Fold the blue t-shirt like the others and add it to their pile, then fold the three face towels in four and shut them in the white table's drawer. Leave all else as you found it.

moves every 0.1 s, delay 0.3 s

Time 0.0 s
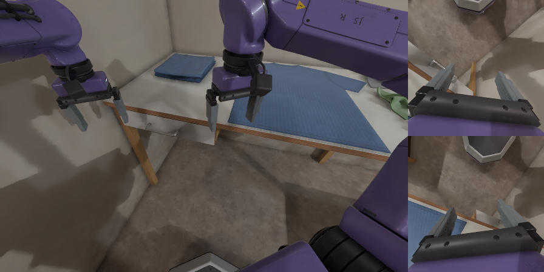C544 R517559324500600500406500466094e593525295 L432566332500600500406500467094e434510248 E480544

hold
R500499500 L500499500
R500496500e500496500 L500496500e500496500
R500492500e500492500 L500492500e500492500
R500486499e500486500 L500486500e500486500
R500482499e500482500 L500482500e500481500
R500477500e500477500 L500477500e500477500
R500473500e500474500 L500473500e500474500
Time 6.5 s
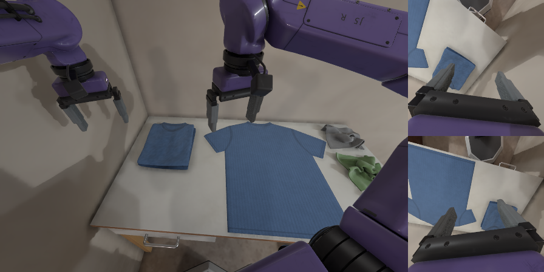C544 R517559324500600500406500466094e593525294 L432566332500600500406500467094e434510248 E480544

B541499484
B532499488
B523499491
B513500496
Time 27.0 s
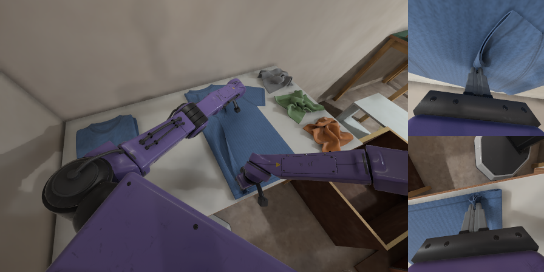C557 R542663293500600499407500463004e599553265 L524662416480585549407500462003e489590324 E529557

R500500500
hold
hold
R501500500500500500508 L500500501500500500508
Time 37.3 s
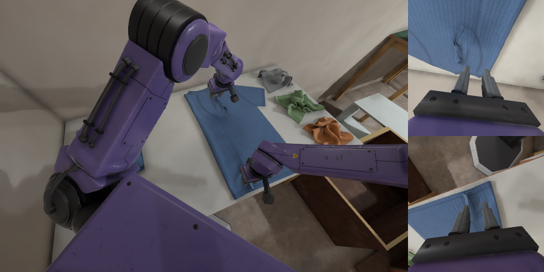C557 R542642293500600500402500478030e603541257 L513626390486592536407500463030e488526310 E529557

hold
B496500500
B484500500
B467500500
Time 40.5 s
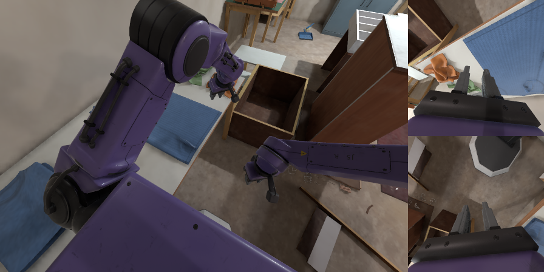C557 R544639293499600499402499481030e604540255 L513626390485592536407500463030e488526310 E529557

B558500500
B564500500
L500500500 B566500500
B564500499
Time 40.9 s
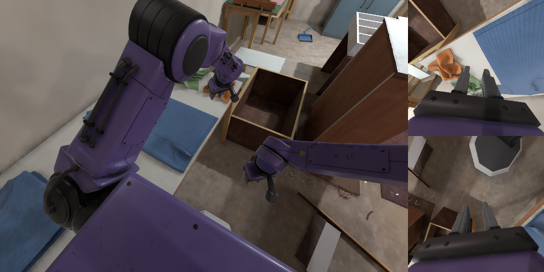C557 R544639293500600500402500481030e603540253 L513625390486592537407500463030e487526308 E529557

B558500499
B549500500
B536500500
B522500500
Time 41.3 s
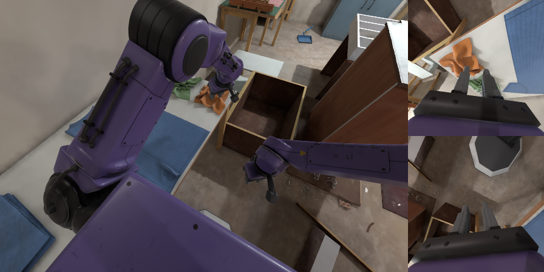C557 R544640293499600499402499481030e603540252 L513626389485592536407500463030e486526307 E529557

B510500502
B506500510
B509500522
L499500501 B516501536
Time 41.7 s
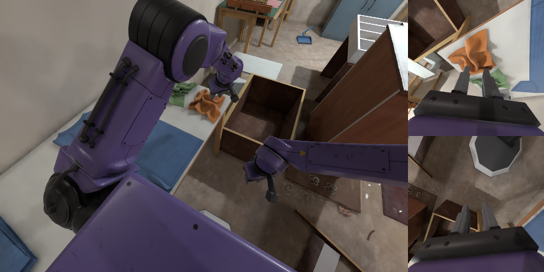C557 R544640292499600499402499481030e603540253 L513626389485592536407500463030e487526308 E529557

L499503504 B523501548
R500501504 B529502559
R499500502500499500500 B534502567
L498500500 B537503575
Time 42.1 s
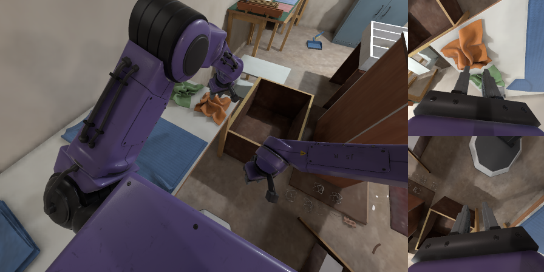C557 R544639293499600500402499481030e604540253 L513625390485592537407500463030e489526310 E529557

B539503579
R499500501 B540503582
B540503580
L499500500 B538503579
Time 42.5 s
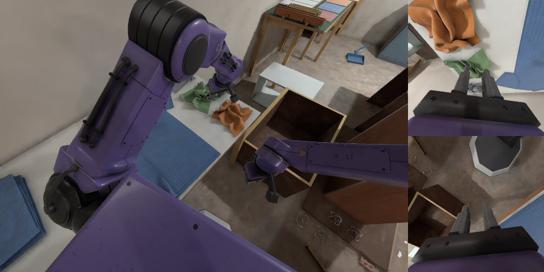C557 R544639293499600500402499481030e604540250 L512626390485592536407500463030e489526309 E529557

B536503574
B533502566
B528502556
R501500499 L501499499 B523501546
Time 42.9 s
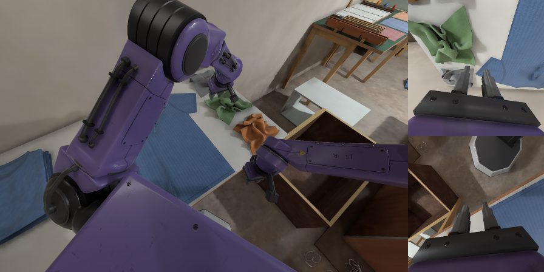C557 R544639293499600499402499481030e604540250 L512626389485592536407500463030e489526308 E529557

B517501535
L501498498 B510501521
L501499498
R500499497 L502498498
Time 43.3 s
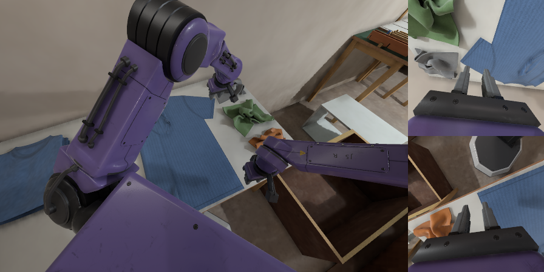C557 R544639293499600499402499481030e604540252 L512626389486592536407500463030e488526309 E529557

hold
R501500499500501500500
hold
hold
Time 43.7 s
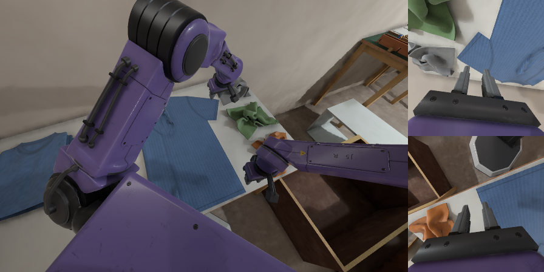C557 R544639293499600500402499481030e604540255 L513626390486592536407500463030e488526310 E529557

hold
hold
hold
hold
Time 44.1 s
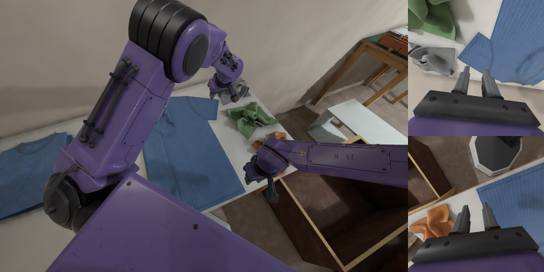C557 R544640293499600499402499481030e604540254 L513626390486592536407500463030e488526310 E529557

hold
R498501501500499500500 L501505509500502500500
R497502502500498500500 L501511518501505500500
R494506504500496500500 L503521531502509500500
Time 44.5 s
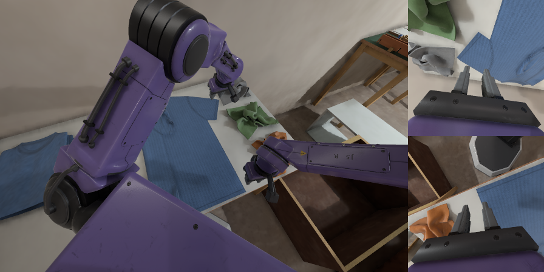C557 R544640293499600499402499482030e604540255 L513626390486592536407500463030e488526310 E529557

R492510506500495500500 L503530540502512500500
R490516505500495500500 L504537544502514501500
R490521504501495500500 L504541544503514501500
R490525501501494500500 L504543540503515501500
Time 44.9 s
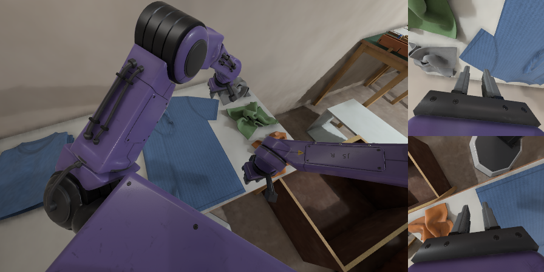C557 R543641294499600499402499479030e604540256 L514630396488592538405500468030e488530314 E529557

R490528499501493500500 L504544536503515500500
R489534496500492500500 L503547532502514500500
R489539495500491500500 L503548528502512499500
R490539495500492500500 L503544522501510499500
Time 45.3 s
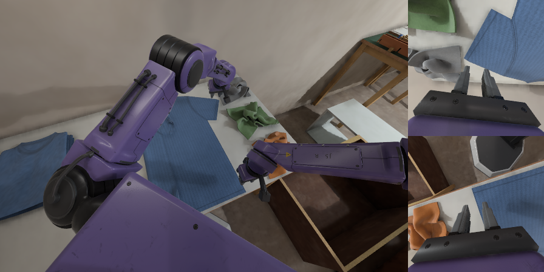C557 R540648295500600500404500473030e601544260 L515643410493591541401499484030e486545324 E529557

R492533496500493500500 L502536516501507499500
R495521497 L501522509
R498510498501498500500 L501510504501502500500
hold
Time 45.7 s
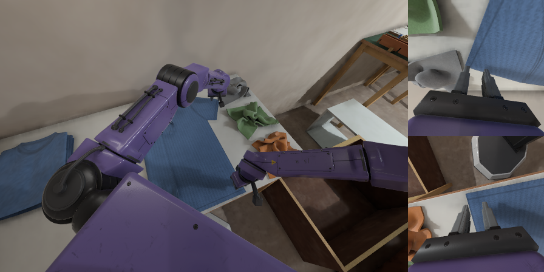C557 R536660293500600499407500464030e596551266 L516658419499590543400500497030e483564331 E529557

L501500500
hold
hold
hold
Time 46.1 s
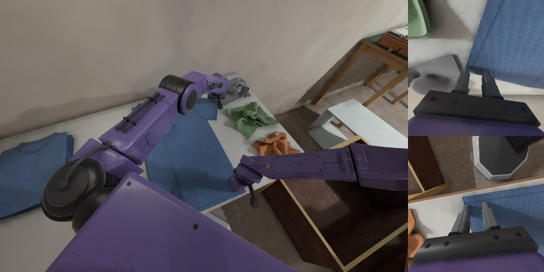C557 R536664293500600500408500461030e595554269 L516662421500590543400500500030e482572332 E529557

hold
R500501500 L500501500
R500502500 L500503500
R500503500 L500505500
R500503500 L500506500
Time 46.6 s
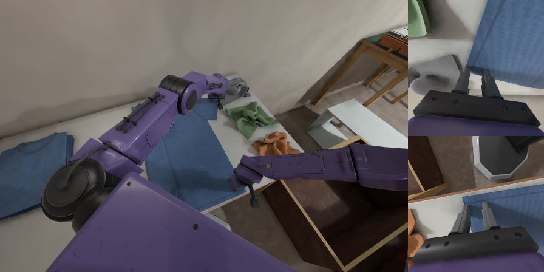C557 R536664293500600500408500461030e595554269 L516662421500590543400500500030e482572332 E529557

R500503500 L500505500
R500503500 L500506500
R500503500
R500504500
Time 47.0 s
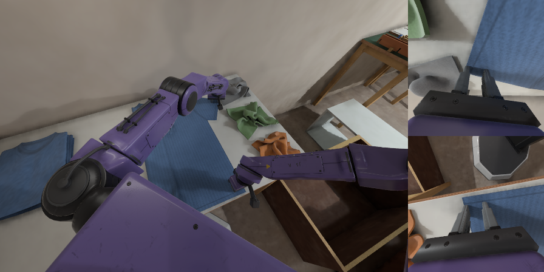C557 R536665293500600500408500461030e594555269 L516664421500590544400500500030e482573332 E529557

R500503501
R500503500499500500494 L499506500499500500494
R499503500
R499502500500500500495 L497506500500500500495
R498502500 L496505500
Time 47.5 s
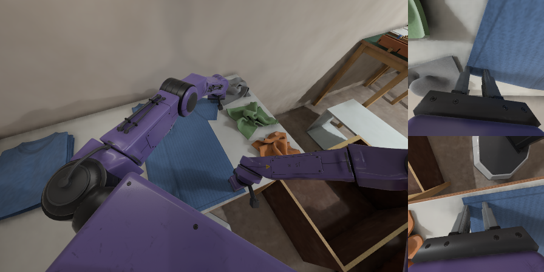C557 R536665293500600501408500461030e595555270 L516664421500590544400500500030e482574333 E529557

R498503499500500500495 L495506500500500501494
R497503499 L495506500499500501500
R497503499499500499495 L495505500499500501496
R496502499 L494505499
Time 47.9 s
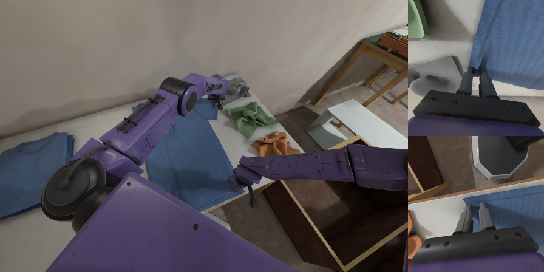C557 R535665293500600501408500461019e594555270 L516664421501590544400501500019e482573333 E529557

R496503499499500500497 L494506500499500500497
R496503499500500500500 L494506500
R496502499 L495506500
R496503499500500500495 L495505499
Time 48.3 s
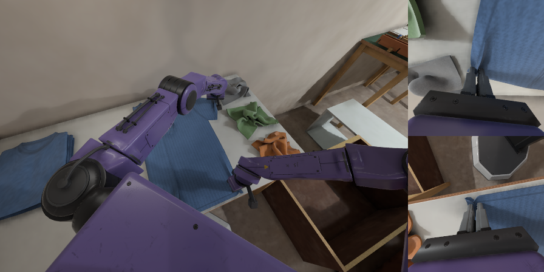C557 R534665293500600500408500461009e593555270 L515664421500590544400500500009e481572333 E529557

R496503499 L495505500
L495506500
hold
hold
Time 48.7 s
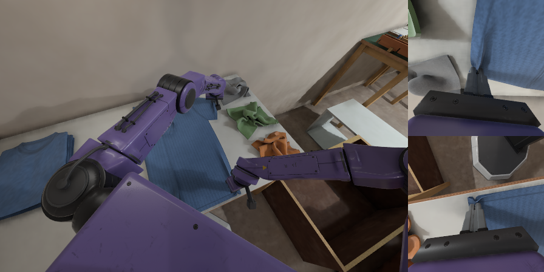C557 R533665292500600501408500461002e593555271 L514664421501590544400501500004e480571333 E529557

L498505500
hold
L498506500
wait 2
R499501499 L494501498499499501500
R497499499 L489495496499498501500
R495495498499500500500 L482486493498497501500
R493492497 L478476491499496501500
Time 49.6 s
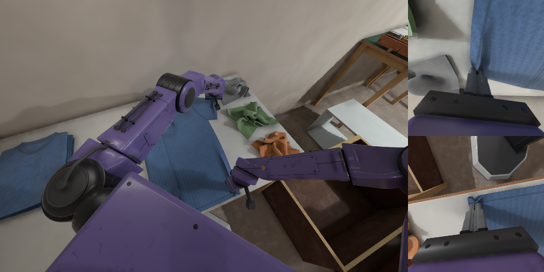C557 R532665292500600501408500461002e592555271 L513664421501590544400501500004e480571334 E529557

R492490496 L474470489498495501500
R492489495 L474469487498494501500
R492489496 L473469488498494501500
R492490496 L473470488498494501500
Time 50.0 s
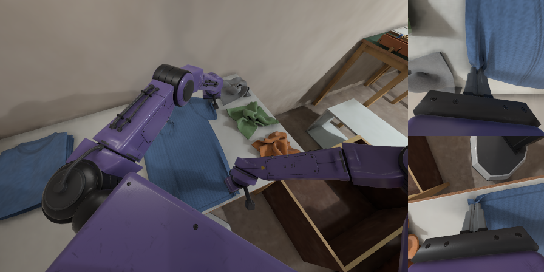C557 R531664291500600500408500461002e592554270 L509660419499590543400500497004e479563332 E529557

R492490497 L472470488498494500500
R491490496 L471471488498494500500
R491490496 L471471487498494500500
R491490496 L471472487498494500500
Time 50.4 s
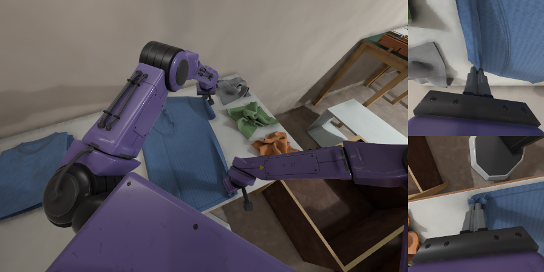C557 R529660290500600500408500461002e591553270 L500650415496591541400499491004e477549331 E529557

R491490496 L470472487498494500500
R491490496 L469473487498494500500
R491490496 L468473486498493500500
R491490496 L467474486498493500500
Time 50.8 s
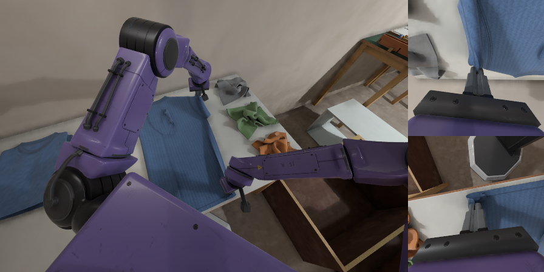C557 R526657289500600500408500461002e590551271 L491641411493592539401499485004e473537328 E529557

R490491496 L467477485498493500500
R490493495 L467482486498493500500
R490497495 L467491485498493500500
R490500496 L466499486498493500500
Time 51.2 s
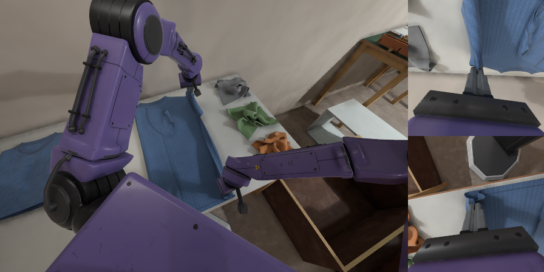C557 R523653287500600500408500461002e589549271 L480632406491592537403499477004e468528324 E529557

R490503496 L465509485498493500500
R490504496 L465515485498493499500
R490506495 L466521485498493499500
R490506495 L466523485498493500500
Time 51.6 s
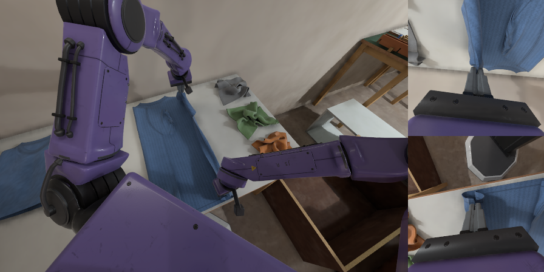C557 R519652286500600500408500461002e587549272 L469627402488593534405499470004e463522320 E529557

R490507496 L467525486498493500500
R490507496 L468525486498493500500
R491507496 L470525487499493499500
R491508496 L470526487499494499500
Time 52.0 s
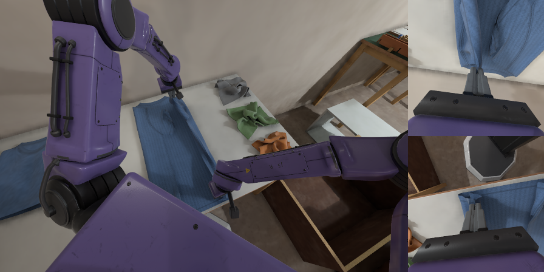C557 R516653284500600500408500461002e584550273 L458633397487594531407500462004e459522321 E529557

R491508496 L471527487499494500500
R492508496 L471527487499494500500
R492508496 L472528487498494500500
R492509496 L472528488499494499500
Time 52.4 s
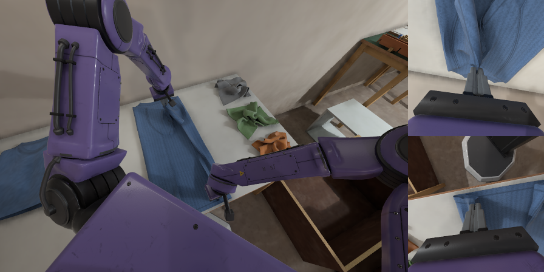C557 R513656283500600500408500461002e581552275 L447642392485595529411499455004e456524324 E529557

R491509497 L472529488499494499500
R491509497 L473528488499494499500
R493507498 L477524489
R495505497 L482518492499496500500
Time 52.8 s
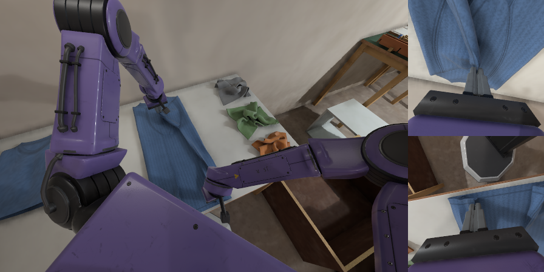C557 R510659282500600500408500461002e578554277 L438651388483595526414499449004e453529328 E529557

R498503498 L489511495
hold
hold
R500500500
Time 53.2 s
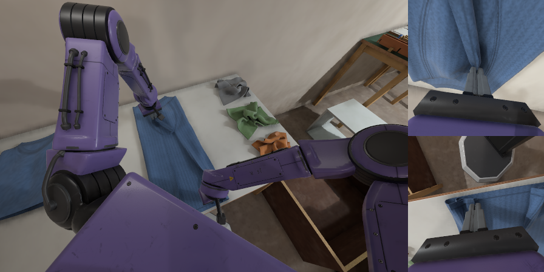C557 R508661281500600500408500461002e575556278 L430659385483596524417499445004e449534331 E529557

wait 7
R496500498
R492499496
R488499494
R487498493
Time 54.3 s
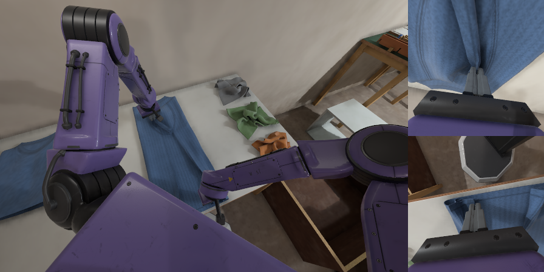C557 R507662281500600500408500461002e575557278 L429661384483596523417499444004e449535332 E529557

R487499493
R488499494
R491499496
hold
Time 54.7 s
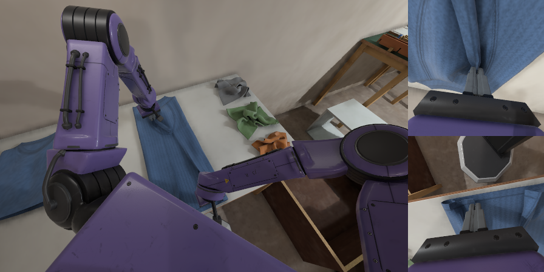C557 R504661279500600500408500461002e572557279 L429661384483596523417499444004e449535332 E529557

hold
hold
hold
hold
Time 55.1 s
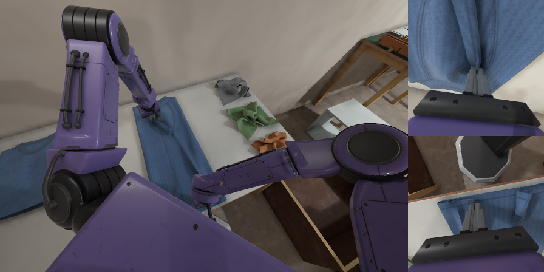C557 R501661278500600500408500461002e570558279 L429661384483596523417499444004e449535332 E529557

R496501497
R492501495
R489501494
R488501494
R488501493
R488501493e492509502
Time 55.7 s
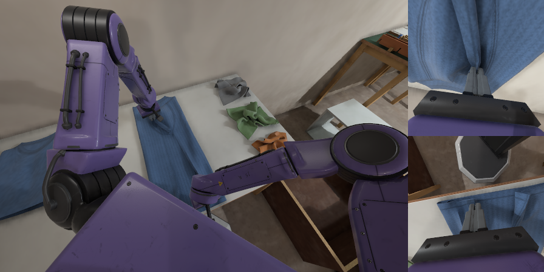C557 R500661277500600500408500461002e569558280 L429661384483596523417499444004e449535331 E529557

Re495508501
hold
R499500499
hold
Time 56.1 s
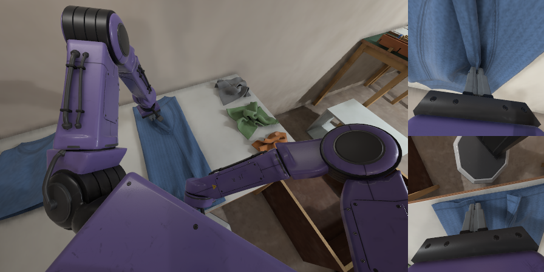C557 R496662275500600500408500461002e565559280 L429661384483596523417499444004e449535331 E529557

hold
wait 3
R500500500500500500513 L500500500500500500511
hold
hold
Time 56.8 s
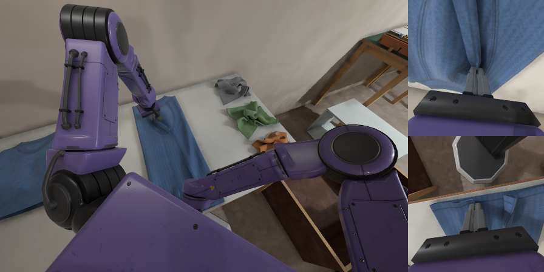C557 R495661274500600500408500461002e565560280 L429660384483596523417499444004e449534331 E529557

hold
R499500500500500500510 L500500499500500500510
R498500499e501505501 L499500499
R497499498500500500505e502507501 L497499498500500500505
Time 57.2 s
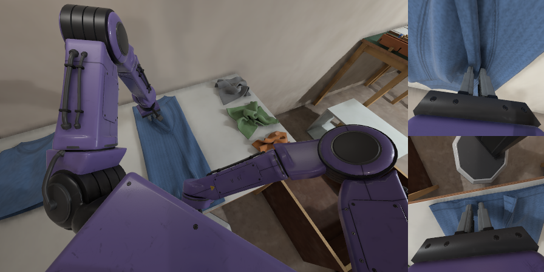C557 R495661274500600500408500461015e565560280 L429660384483596523417499444015e449534331 E529557

R497499498 L496499498
R498499499e503510500 L496498498
Re512522500
Re519537498
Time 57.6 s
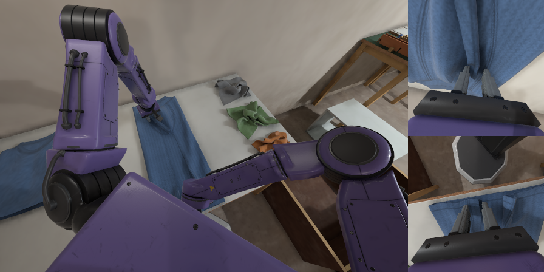C557 R494662274500600500408500461030e565562281 L428661384483596523417499444030e448535331 E529557

Re523548495
Re521553492 L501501500
Re519552489
Re514550487
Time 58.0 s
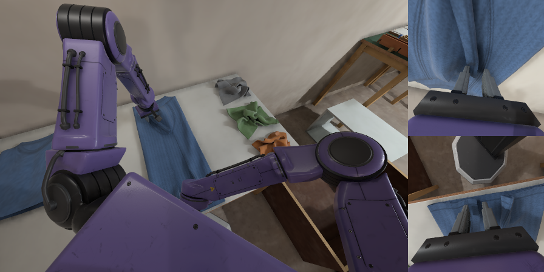C557 R494661274500600500408500461030e569568281 L427660384483596523417499444030e448534331 E529557

R499498499e510540488 L499497500
R499494499e504522493 L499494499
R499488499e501508497 L498487499
R499480500e501498500 L499480499
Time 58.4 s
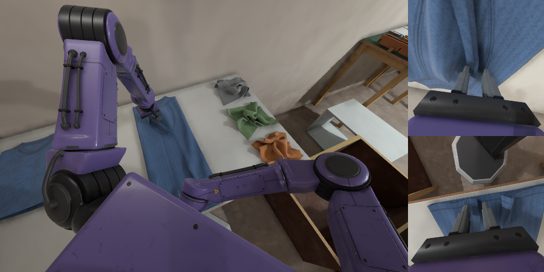C557 R494661274500600499408500461030e575585277 L427660384483596523417499444030e448535331 E529557

R500475500e503494501 L500469498
R501480500e502492502 L503460493e494469477
R501488500e501494501 L504461491e494470477
L503474493e496480484
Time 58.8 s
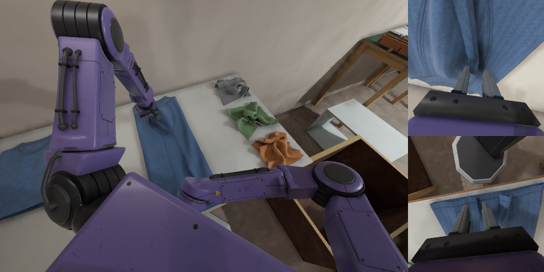C557 R493658274500600500408500461030e577591275 L427657383483596524417499444030e447532330 E529557

Le499491493
L500498500
hold
hold
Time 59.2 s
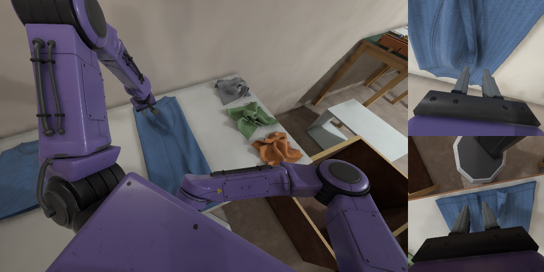C557 R494653274500600500408500461030e577589276 L428645381483596524417499444030e445523323 E529557

hold
hold
hold
L501500500
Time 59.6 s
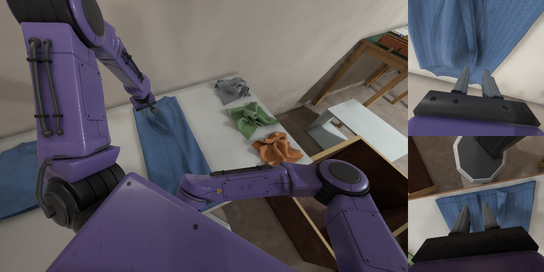C557 R494653274500600500408500461030e577589276 L428645381483596523417499444030e446522322 E529557

hold
L501499499
L500499499
hold
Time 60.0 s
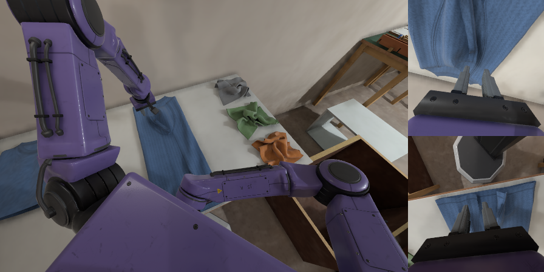C557 R494653274500600500408500461030e577589276 L428645381483596523417499444030e445522322 E529557

hold
R503500501 L501497498499503499500
R506500502500501500500 L502493496498507499500
R511500504500502500500 L505488493497513498500
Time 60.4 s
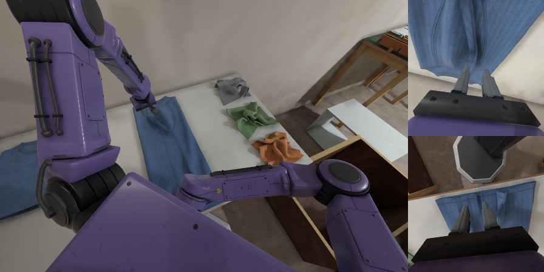C557 R494653274500600500408500461030e577589276 L428644381483596523417499444030e446522322 E529557

R514500505500504500500 L506484491496516498500
R517499507500504500500 L508482489495519498500
R518499508500504500500 L509483488495519498500
R519499509500504500500 L511484488495520498500
